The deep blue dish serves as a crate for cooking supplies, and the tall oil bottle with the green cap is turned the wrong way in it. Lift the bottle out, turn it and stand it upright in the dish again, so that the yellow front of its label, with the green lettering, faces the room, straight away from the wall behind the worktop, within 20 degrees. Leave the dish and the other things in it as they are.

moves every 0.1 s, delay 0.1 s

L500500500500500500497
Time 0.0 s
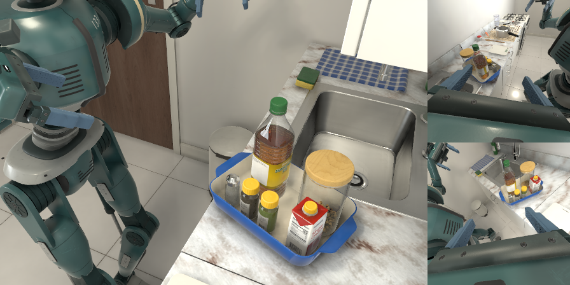C539 R448585388564557551556511418110e389620334 L508590501495540408404524515110e473629575

L501500496500499497500
L502500490501497493500
L502500481503495488500
L503501473504493484495
L505501467506492481500
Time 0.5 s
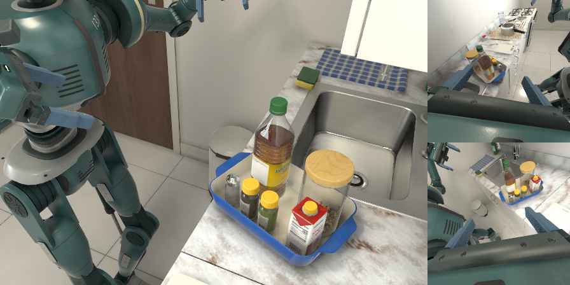C539 R448585388564557551556511418110e389620334 L509590495505542409407536511103e473629575

L506501465507491480497
L505501464509491480500
L504500463510492481497
L505500464511493482500
L505501467512493483500e496403503
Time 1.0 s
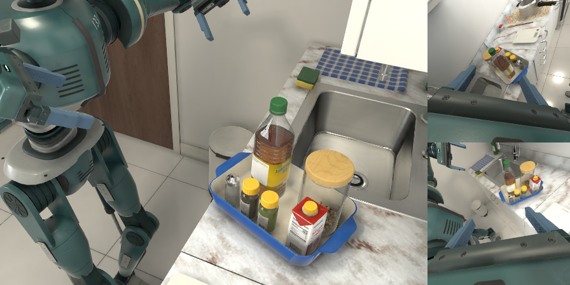C539 R448585388564557551556511418110e389620334 L512591475535549420424565507096e476610580

L504501469512493485497e498403488
L503501469512494487500e504413473
L504502470513495489500e516435463
L503502474511497491500e529468463
L501502482508498494500e537502472
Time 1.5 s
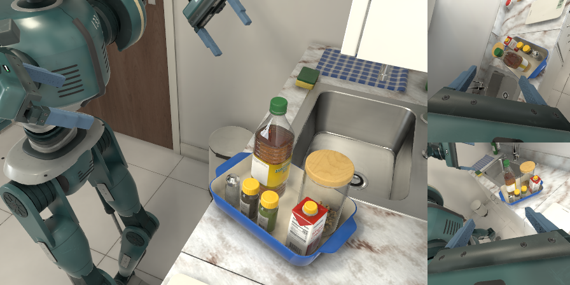C539 R448585388564557551556511418110e389620334 L514593459556555438441579517093e478564571

L502500490505497496500e538520479
L503500493504497497497e533522479
L503500491504498497500e529518478
L502500490504499497500e525515476
L502500490505498497500e522509476
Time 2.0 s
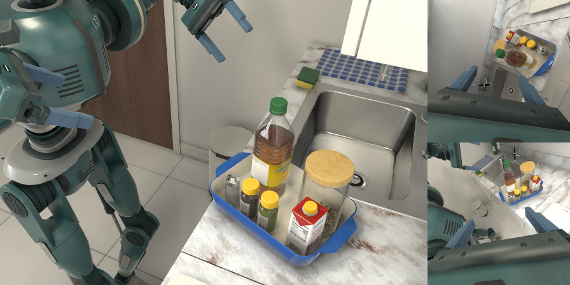C539 R448585388564557551556511418110e389620334 L515593453561556445446581523090e497570557

L502501489506498497500e519504472
L502501479511497495500e519490455
L503502469517495493495
L504503465521495493500
L503502476515496496500
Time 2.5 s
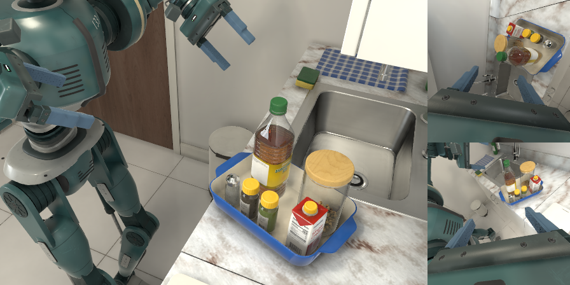C539 R448585388564557551556511418110e389620334 L516594442570561462452579537085e507567536

L501501491506498498500
hold
hold
L500500500
R501501500500500500496 L500500501500500500493e498497504
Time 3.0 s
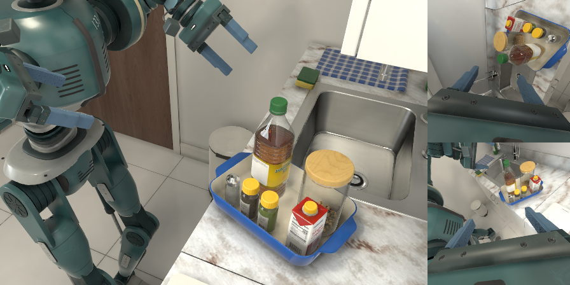C539 R448585388564557551556511418110e389620334 L517594438572562470453577544085e508562524

R509503502499498500500 L500500507497501501500e495496515
R518505503499495500496 L500499514492502502500e495502529
R530508505499492501500 L500499522488503504500e496515544
R539511507498489501496 L501499528485504505500e490521557
R544513507497488501500 L501499531484505506500e480522564
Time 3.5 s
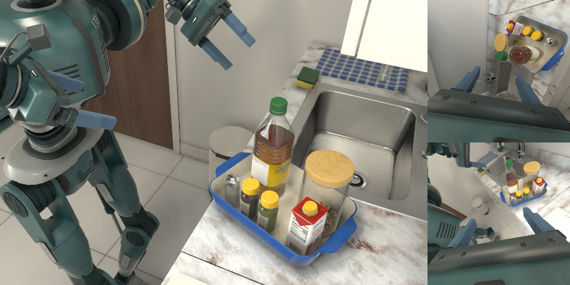C539 R458588389558559556563510423098e393620334 L517594445569560459451580535078e506563535

R546513508497489500497 L499498532484505508500e471522565
R547514508497489500500 L497498531484505509500e466527561
R547514508497488500496 L497498531484506510500e464537555
R547514508497488500500 L497499531485506512500e463542547
R548514509497489500496 L497500531486506513500e462543539
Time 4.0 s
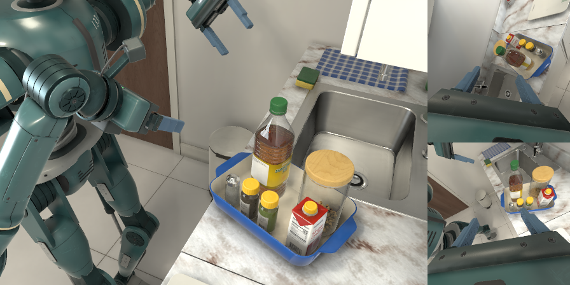C539 R483595393544563564579507439091e415621339 L516593462554554436440579516078e490578568

R547514509497488500500 L496499530487506513500
R547514510497488500496 L496499530488506514500
R547514511497488500500 L496499529489506515500
R547513512497487499497 L495499529490506515500
R546513513497487499500 L494499529491507516500
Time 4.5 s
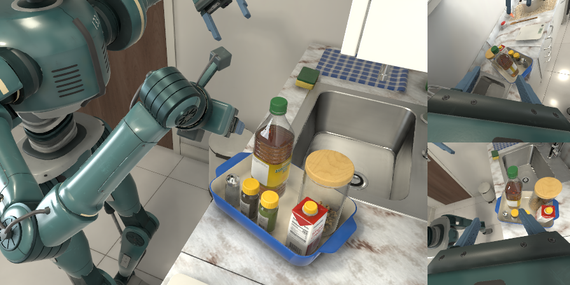C539 R508603399528567569591505458080e437618349 L514592478533548419423563506078e471599583

R545513515496486499500 L494499529492508516500
R543512517496485499500 L494499527493507516500
R540511519497484499500 L493499526494507516500
R532509521497485498500 L493499525496507516500
R525506521497486498497 L494499524497506516500
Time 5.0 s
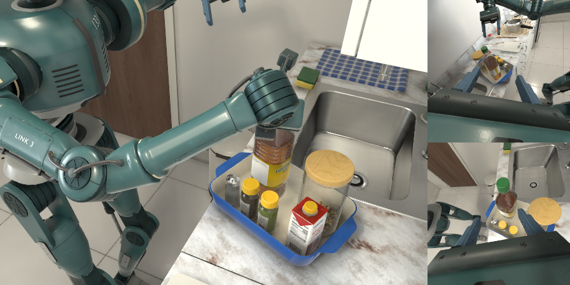C539 R531609408509571570599502485080e456606367 L511591493508542410409539510078e462610586

R516504517497489499500 L494499519498505512500
R508502512498492499500 L496499513498504508500
R504501507499496499500 L497500507499502505500
L499500502500501502500
R500500500
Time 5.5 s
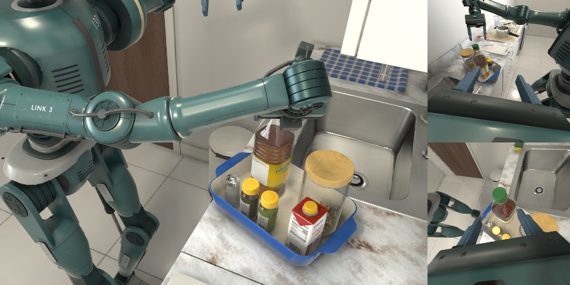C539 R537611415500573568600500500077e465592384 L508590501495539408404524515078e460613586

hold
hold
hold
R502501508
R503504517
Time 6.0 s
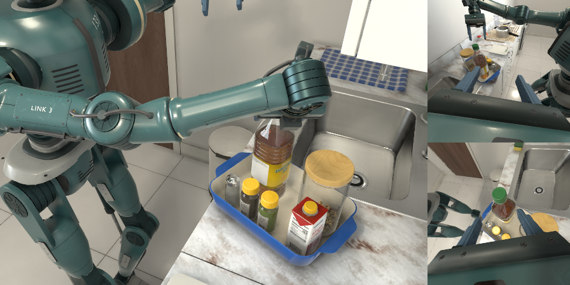C539 R536611415500573568600500500077e465593384 L508590501495539408404524516078e460612586

R504508526
R505510531
R504511529500501500500
R503511523500501500485
R501510517
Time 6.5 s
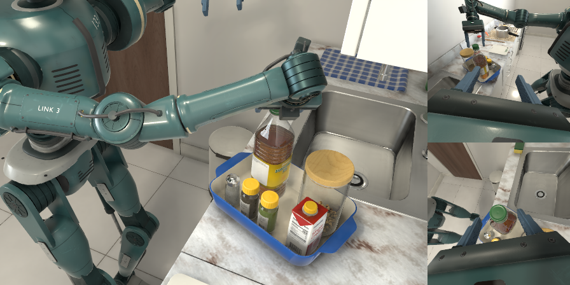C539 R539616429500573568600500499077e466596389 L509590501495539408404524516078e460612586

R501508512
R500505506
hold
hold
R500500499500501499460
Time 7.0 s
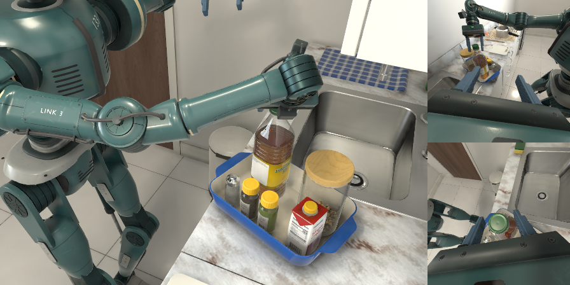C539 R539619433500573568600500499062e467599390 L509590501495539408404524516078e460612586

R500500500500501499460
R500500499500500500460
R500500500500500501460
R500499501500500500460
R500499500500500500464
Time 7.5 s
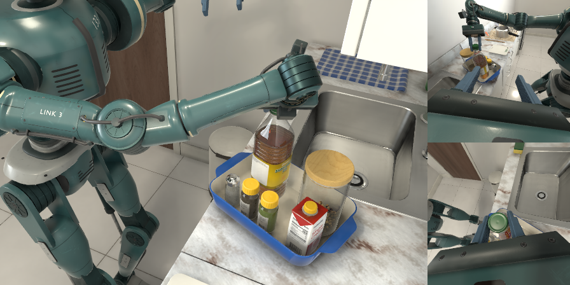C539 R539619433501573568600500498036e467600389 L509590501495539408404524516078e460612586

hold
hold
hold
hold
hold
